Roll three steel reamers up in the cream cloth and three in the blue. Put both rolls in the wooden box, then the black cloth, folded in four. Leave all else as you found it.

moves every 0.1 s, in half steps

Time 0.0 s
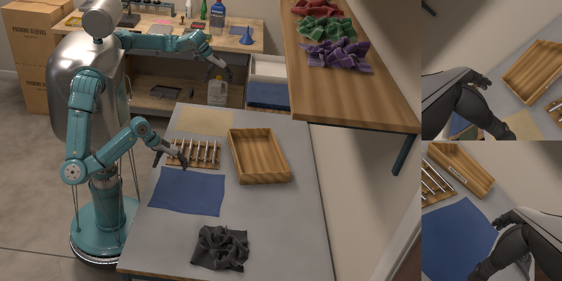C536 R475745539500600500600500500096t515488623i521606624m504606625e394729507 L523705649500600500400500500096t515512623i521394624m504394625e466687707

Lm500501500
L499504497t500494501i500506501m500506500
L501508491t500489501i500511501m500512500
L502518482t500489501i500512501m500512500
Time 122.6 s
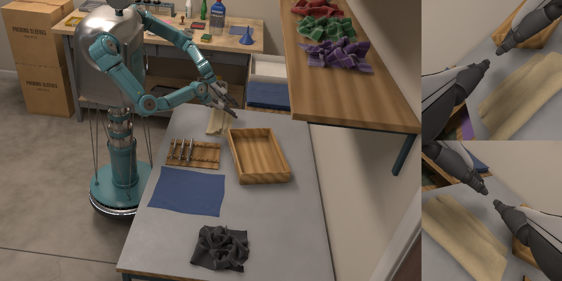C536 R527771671500599514600500499030t556604575i527644597m504653602e443727622 L532771701496599487404500528030t555396574i527357596m504346602e477709778

hold
R500500500
hold
hold
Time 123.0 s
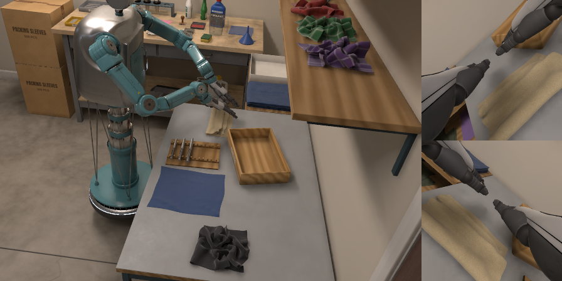C536 R527771671500599514600500499030t556604575i527644597m504653602e443727622 L532771701496599487404500528030t555396574i527357596m504346602e477709778

Lt502500500i500501501
Lt516514509i498507509m500505505
Lt522541526i497519518m500514512
Lt505570542i496528522m500529519
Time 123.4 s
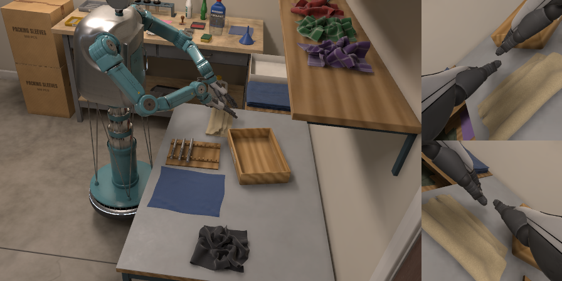C536 R527771671500599514600500499030t556604575i527644597m504653602e443727622 L532771701496599487404500528043t575421592i524369610m504357611e477709778

Lt466587541i496527517m500536516
Lt446576524i497519510m500528510
Lt452547507i499510505m500518504
Lt476523498
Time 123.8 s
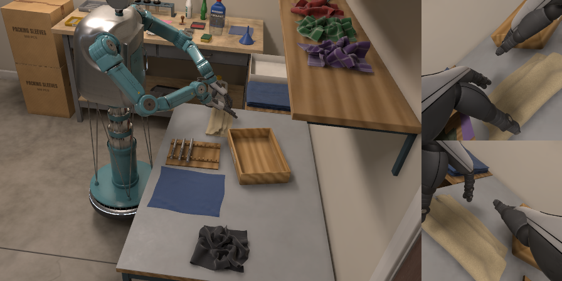C536 R527771671500599514600500499030t556604575i527644597m504653602e443727622 L532771701496599487404500528096t523506625i521393624m504392625e477709778

Lt490509498i500502501
Rt501499500i500499501 Lt495504499
Rt516486508i499492508m500495504
Rt523458526i497481517m500484513
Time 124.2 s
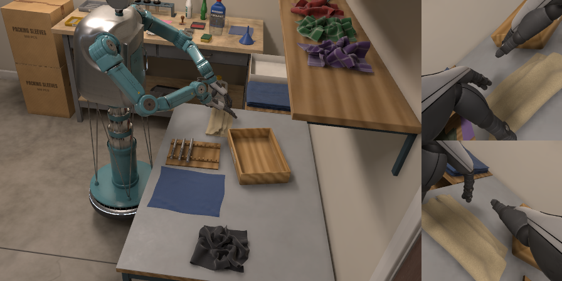C536 R527771671500599514600500499032t565597579i526638603m504650605e443727622 L532771701496599487404500528096t516512623i521394624m504394625e477709778

Rt506429542i496473521m500470519 Lt499500500
Rt465412542i496473517m500467516
Rt445425524i497481510m500471510
Rt454458508i499489505m500483504
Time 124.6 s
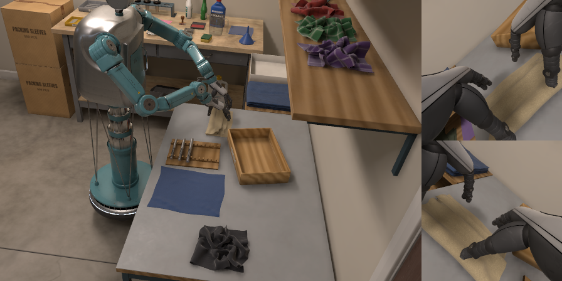C536 R527771671500599514600500499091t534502626i521606624m504611625e443727622 L532771701496599487404500528096t515512623i521394624m504394625e477709778

Rt477477497i500498501
Rt490490497
R500502500t493494498 L499502502
R498506499 L497506501
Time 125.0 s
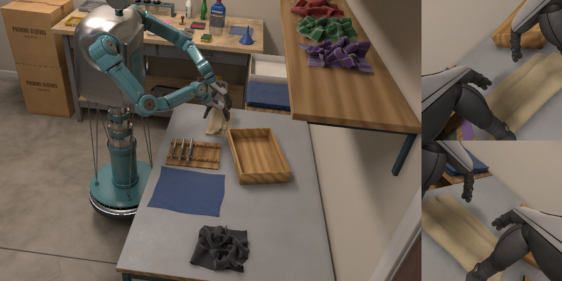C536 R527771671500599514600500499096t518488623i521606624m504607625e443727622 L532771701496599487404500528096t515512623i521394624m504394625e477709778

R497512501 L497512501
R494518501 L494520501
R492522502 L493524500
R492526502 L492526502
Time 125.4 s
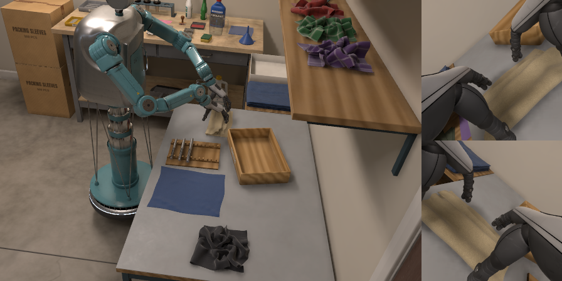C536 R526775671500599514600500499096t515488623i521606624m504607626e441728622 L530775701496599487404500528096t515512623i521394624m504394625e476711778

R493528500 L493526500
R494524501 L493524500
R496520500 L496520500e499504497
R497516501 L497516501
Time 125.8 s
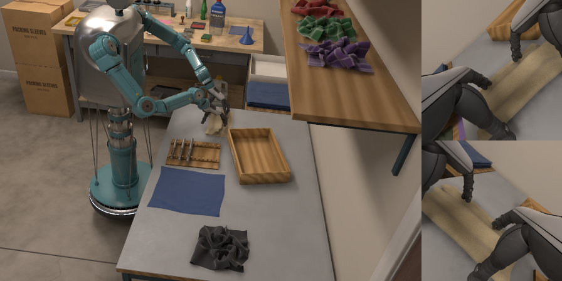C536 R525779671500599514600500499096t515488623i521606624m504607626e440730623 L529780701496599487404500528096t515512623i521394624m504394625e475713778

R497514501 L497514501
R497512501 L497514501
R498512499 L499510502
R500508500 L500508500
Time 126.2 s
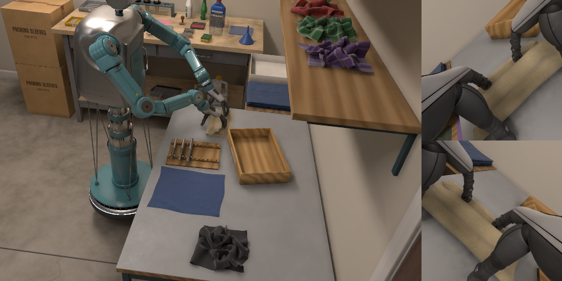C536 R524782671500599514600500499096t515488623i521606624m504607626e439731624 L529782701496599487404500528096t515512623i521394624m504394625e474714777

R500504500
hold
hold
R500500500
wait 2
R497500501 L497500501
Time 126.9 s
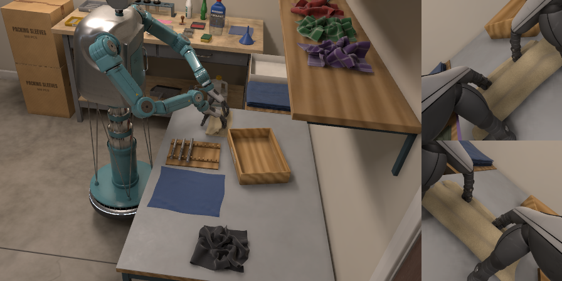C536 R524783671500599514600500499096t515488623i521606624m504607626e439731624 L529783701496599487404500528096t515512623i521394624m504394625e474714777

L496500502
R494500501 L494500501
R492500502 L492500502
R488500500 L489502503
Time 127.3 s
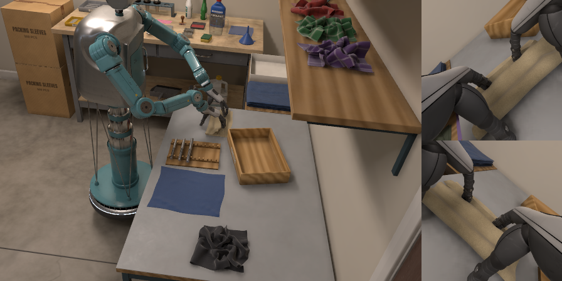C536 R523783672500599514600500499096t515488623i521606624m504607626e438731623 L528783701496599487404500528096t515512623i521394624m504394625e474714778

R487500502 L487500502
R486500503 L486500500
R485502502 L485500502
R483500501 L483500501
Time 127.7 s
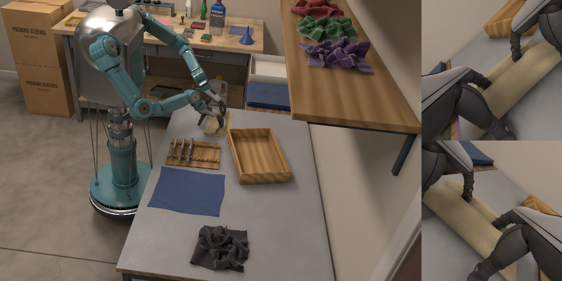C536 R520783672500599514600500499096t515488623i521606624m504607626e436733622 L525783702496599486404500528096t515512623i521394624m504394625e473715779

R482500503 L483500504
R482500503 L482502503
R482502503 L482502503
R482502503 L480500502
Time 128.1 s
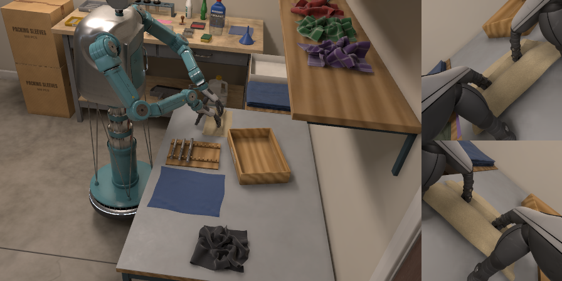C536 R516783673501599514600500499096t515488623i521606624m504607625e433734621 L520783702496599486404500528096t515512623i521394624m504394625e471716781

R481502505m500499500 L482500503
R479502503e492500490 L482500503
R482500503 L482500503
R485500502i499499500 L482502503
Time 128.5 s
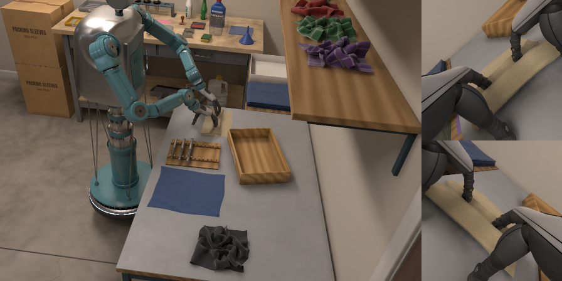C536 R512783673501599514600500499096t515488623i521606624m504607625e431734619 L517783703496599486404500528096t515512623i521394624m504394625e470717783

R485500502 L485502502
R486500500 L487500502
R487500502 L487500502
R492500502i500499501 L489500503
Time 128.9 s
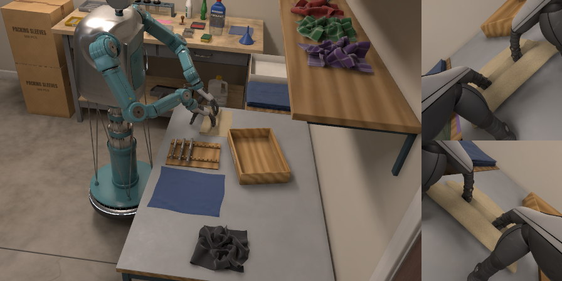C536 R509783674500599514600500499096t515488623i520606624m504607625e429735619 L514783703496599486404500528096t515512623i521394624m504393625e469717785

R492502502 L492502502
L494502501
R497500501i501499500
hold
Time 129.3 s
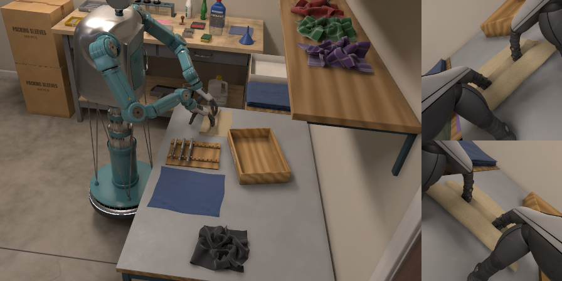C536 R508783674500599514600500499096t515488623i521606624m504606625e428736618 L513783704496599487404500528096t515512623i521394624m504393625e468718785

hold
hold
hold
Ri500501500
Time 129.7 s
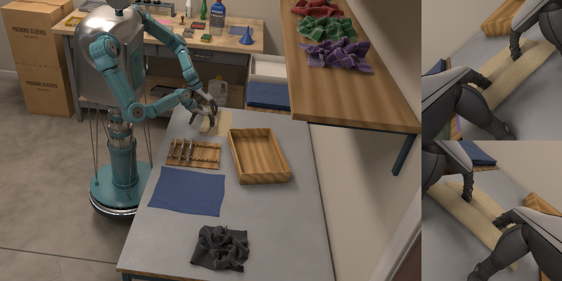C536 R508783674500599514600500499096t515488623i521605624m504606625e428736618 L513783704496599487404500528096t515512623i521394624m504394625e468718785

R500500500
Le506494499
R497500501 L498498499
R496498500 L494496501
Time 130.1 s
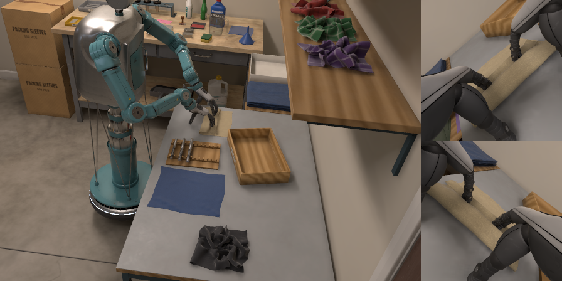C536 R508783674500599514600500499096t515488623i521606624m504606625e428736618 L512783704496599487404500528096t515512623i521394624m504394625e469717785

R493496500 L492496502
R490496501 L492496502
R490496501 L490496501
R490496501 L490496501
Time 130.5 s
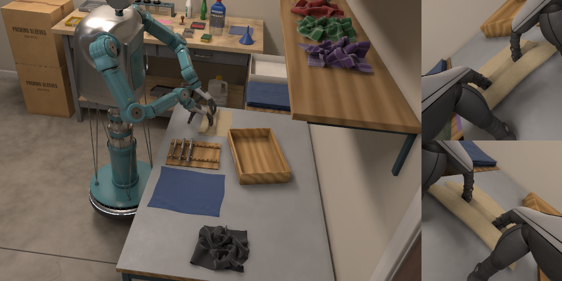C536 R506782674500599514600500499096t515488623i521606624m504607625e427736618 L510782704496599486404500528096t515512623i521394624m504393625e468717786

R489496503 L489496503
R489496503 L489496503
R489496503 L487498502
R489498503 L488498500
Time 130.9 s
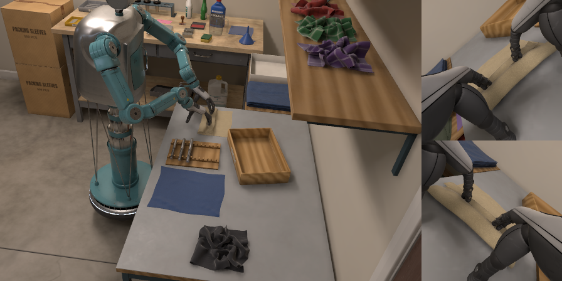C536 R504781674500599514600500499096t515488623i521606624m504607625e426736617 L508781704496599486404500528096t515512623i521394624m504393625e468717787

R487498502 L490498501
R487498502 L489498503
R487500502 L486500503m499501500
R487500502 L485500502
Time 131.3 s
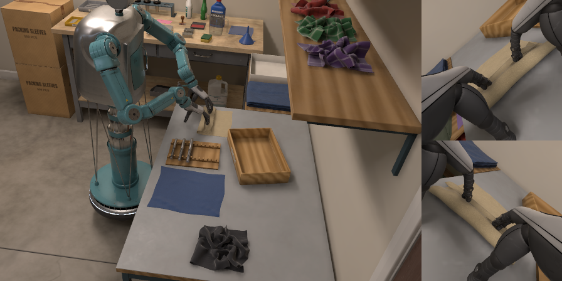C536 R501780675500599514600500499096t515488623i521606624m504607625e424737617 L506780705496599486404500528096t515512623i521394624m504393625e467718788

R487500502 L486500500
R487500502 L487502502m500502501
R489500503 L489500503
R492500502 L492500502
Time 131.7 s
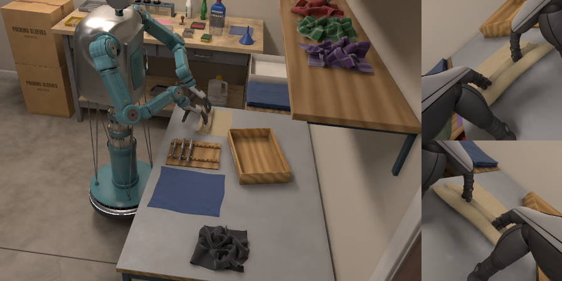C536 R498780675500599514600500499096t515488623i521606624m504607625e422737616 L503780705496599486404500528096t515512623i521394624m504393625e466718789

R494500501 L494502501
hold
hold
hold
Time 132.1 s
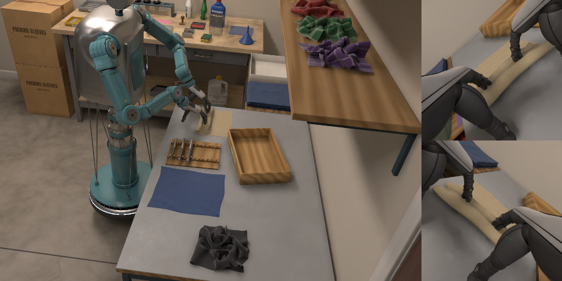C536 R498780675500599514600500499096t515488623i521606624m504607625e422738616 L503780705496599486404500528096t515512623i521394624m504393625e466718789

Lm501503500
hold
hold
hold
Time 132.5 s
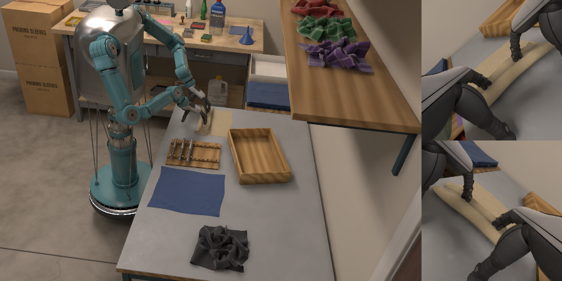C536 R498780675500599514600500499096t515488623i521606624m504606625e422738616 L502781705496599487404500528096t515512623i521394624m505394625e466718789

hold
hold
Lm499501500
hold
